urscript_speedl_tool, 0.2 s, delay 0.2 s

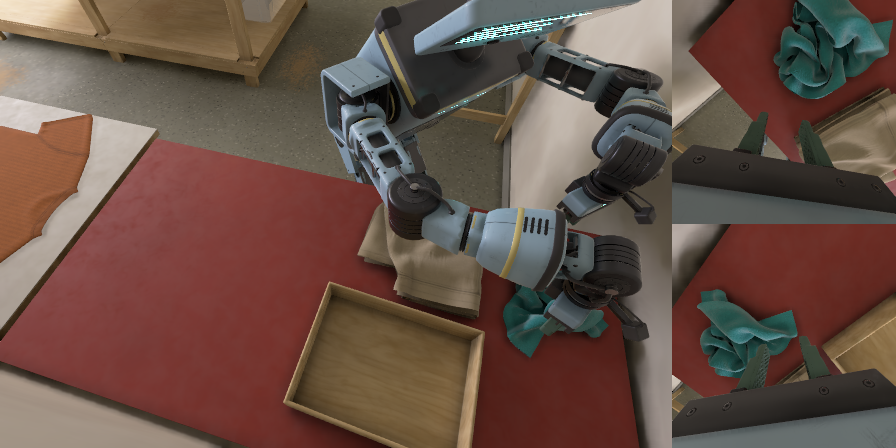R 429 683 199, 9 99 -10, -73 0 -68, 43. L 514 667 412, 0 100 0, -90 0 -43, 44. Base. Camera 833, 0 85 53, 100 0 0

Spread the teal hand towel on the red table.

speedl(in_tool([0.004, 0.005, 0.033, 0.07, -0.05, -0.68]), a=5) # right
rq_move(156) # right
speedl(in_tool([0.000, 0.000, 0.000, 0.00, 0.00, 0.00]), a=5) # left
rq_move(153) # left
set_base([0.000, 0.000, 0.00])
